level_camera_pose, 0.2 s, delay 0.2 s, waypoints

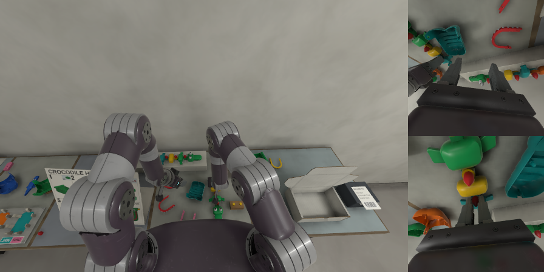R 65 857 391, -2 91 41, -100 -1 -4, 15. L -130 760 360, 22 90 36, -84 -1 54, 63. Base. Head -2 49. Camera 892, 0 76 65, 100 0 0
R516714348498591541400499496015 L467690340522590536416499554063 B500500500 E500500

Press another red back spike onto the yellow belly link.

R516716348498591541400500497000 L468690340 E498500
